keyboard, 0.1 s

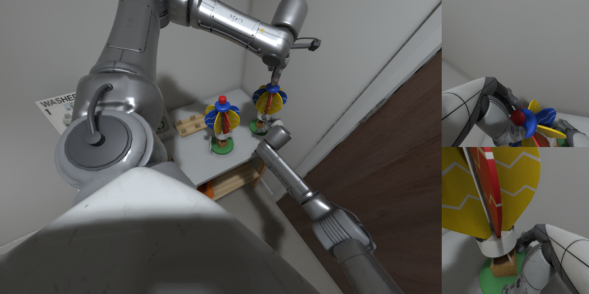R 228 569 548, -36 73 57, 84 -1 55, 70, tips 12 9 134, 26 95 136, 10 96 135, -11 44 70. L 218 319 568, 0 100 -1, -32 -1 -95, 31, tips 15 -27 135, 25 -74 136, 6 -74 135, -11 -43 71. Base. Head 43 54. Camera 1361, 0 81 59, 100 0 0

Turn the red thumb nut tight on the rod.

R> z2 L> d1 w1 q12 x1
